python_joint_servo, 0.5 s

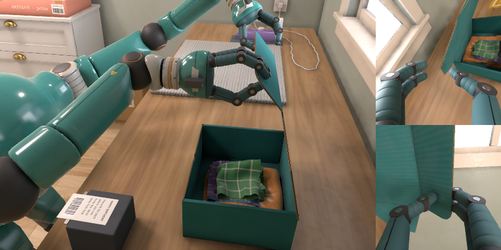R joints 142 60 -71 99 28 -71 75, 726 -75 1141, 100 7 0, 0 1 100, 6, tips 0 -12 143, 12 12 145, -12 11 146. L joints 136 73 -52 54 -76 79 -146, 733 292 1089, 63 -51 -59, -78 -44 -45, 39, tips 0 29 145, 12 -28 146, -12 -28 147. Torso joints 232. Base. Camera 726 -640 1382, -20 83 -53, 97 23 0
right.servo_j([2.476, 1.048, -1.239, 1.726, 0.481, -1.231, 1.305])
right.gripper.move(0.006)
right.move_thumb(0.000, -0.012, 0.143)
right.move_index(0.012, 0.012, 0.145)
right.move_middle(-0.012, 0.011, 0.146)
left.servo_j([2.369, 1.277, -0.904, 0.935, -1.332, 1.380, -2.543])
left.gripper.move(0.039)
left.move_thumb(0.000, 0.029, 0.145)
left.move_index(0.012, -0.028, 0.146)
left.move_middle(-0.012, -0.028, 0.147)
torso.move(0.232)
base.move(0.000, 0.000, 0.000)

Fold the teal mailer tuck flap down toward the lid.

right.servo_j([2.440, 1.072, -1.237, 1.808, 0.433, -1.263, 1.354])
right.gripper.move(0.000)
right.move_thumb(0.000, -0.007, 0.141)
right.move_index(0.012, 0.003, 0.142)
right.move_middle(-0.012, 0.003, 0.142)
left.servo_j([2.370, 1.274, -0.905, 0.929, -1.333, 1.381, -2.546])
